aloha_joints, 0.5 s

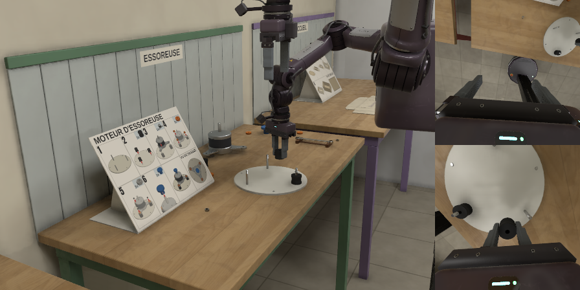R joints 98 34 -119 98 -65 3 91, 478 -162 79, 0 0 -100, 88 -47 0, 34. L joints 10 147 19 120 -76 62 133, 343 295 453, 0 0 -100, 0 -100 0, 110. Torso joints 797. Base. Camera 5 1335 619, 41 -86 -31, -90 -43 -3
[0.178, 2.561, 0.331, 2.091, -1.329, 1.084, 2.323, 1.00, 1.704, 0.592, -2.070, 1.704, -1.133, 0.048, 1.587, 0.31, 0.797, 0.000, 0.000, 0.000]

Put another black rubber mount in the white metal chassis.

[0.181, 2.558, 0.330, 2.095, -1.329, 1.083, 2.324, 1.00, 1.680, 0.263, -1.979, 1.415, -1.205, 0.155, 1.651, 0.27, 0.798, 0.000, 0.000, 0.000]
